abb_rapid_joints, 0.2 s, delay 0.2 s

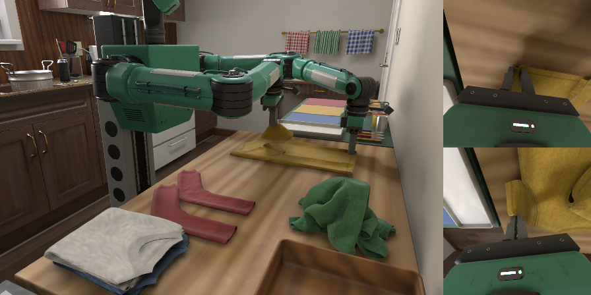R joints 87 5 -84 99 -93 82 -85, 465 158 72, 0 24 -97, 0 -97 -24, 3. L joints 93 17 -102 59 99 -82 41, 749 123 14, 0 0 -100, 0 -100 0, 18. Torso joints 497. Base. Camera 775 -951 352, -41 86 -32, 90 43 -1
T_ROB_R: MoveAbsJ [87.1,4.6,-84.2,99.3,-93.3,81.8,-85.4], vmax, fine, tool0;
T_ROB_R: g_MoveTo 3.3;
T_ROB_L: MoveAbsJ [93.1,17.2,-102.1,59.3,98.6,-81.8,41.4], vmax, fine, tool0;
T_ROB_L: g_MoveTo 17.8;
Set_torso [496.7];
Set_base [0.0,0.0,0.0];

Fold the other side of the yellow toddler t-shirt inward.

T_ROB_R: MoveAbsJ [87.1,4.7,-84.2,99.3,-93.3,81.8,-85.5], vmax, fine, tool0;
T_ROB_R: g_MoveTo 2.8;
T_ROB_L: MoveAbsJ [92.7,16.2,-102.3,58.4,98.4,-82.0,41.5], vmax, fine, tool0;
T_ROB_L: g_MoveTo 8.0;
Set_base [-0.1,0.0,0.0];
